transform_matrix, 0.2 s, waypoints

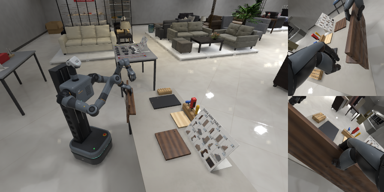R 536 153 975, -1 -1 -100, 85 53 -1, 11, tips 17 36 123, 25 64 125, 6 63 125, -14 62 121. L 464 405 999, -1 0 -100, -90 43 1, 11, tips 17 -33 124, 25 -60 125, 6 -61 125, -14 -60 121. Base. Camera 1148 -979 1799, -30 78 -56, 94 35 -1
right matrix: -0.532 0.846 -0.009 0.536 0.846 0.532 -0.009 0.153 -0.003 -0.012 -1.000 0.975; gripper: 0.011; thumb: 0.017 0.036 0.123; index: 0.025 0.064 0.125; middle: 0.006 0.063 0.125; ring: -0.014 0.062 0.121
left matrix: -0.426 -0.905 -0.015 0.464 -0.905 0.426 -0.004 0.405 0.010 0.011 -1.000 0.999; gripper: 0.011; thumb: 0.017 -0.033 0.124; index: 0.025 -0.060 0.125; middle: 0.006 -0.061 0.125; ring: -0.014 -0.060 0.121
base: 0.000 0.000 0.000

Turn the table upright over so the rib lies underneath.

right matrix: -0.532 0.847 0.000 0.536 0.847 0.532 -0.007 0.152 -0.005 -0.004 -1.000 0.981; gripper: 0.000; thumb: 0.025 0.079 0.095; index: 0.023 0.036 0.112; middle: 0.006 0.050 0.119; ring: -0.013 0.054 0.118
left matrix: -0.426 -0.905 -0.013 0.463 -0.905 0.426 -0.004 0.404 0.009 0.010 -1.000 1.000; thumb: 0.017 -0.033 0.123; index: 0.025 -0.061 0.125
base: 0.001 0.000 0.001
